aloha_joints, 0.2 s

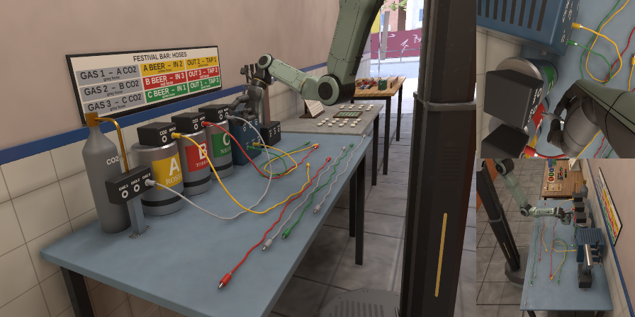R joints 37 12 99 36 -102 95, 577 -148 1061, 56 77 -32, -7 -34 -94, 1, tips 21 41 129, 24 69 132, 8 54 75, -14 52 67. Torso joints 838. Base. Camera 130 1064 1309, 32 -90 -31, -95 -31 -9
[0.645, 0.205, 1.723, 0.625, -1.788, 1.650, 0.01, 0.021, 0.041, 0.129, 0.024, 0.069, 0.132, 0.008, 0.054, 0.075, -0.014, 0.052, 0.067, 0.838, 0.000, 0.000, 0.000]

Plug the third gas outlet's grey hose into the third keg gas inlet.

[0.640, 0.224, 1.686, 0.622, -1.771, 1.643, 0.00, 0.024, 0.054, 0.123, 0.027, 0.056, 0.124, 0.008, 0.054, 0.075, -0.014, 0.052, 0.067, 0.838, 0.000, 0.000, 0.000]
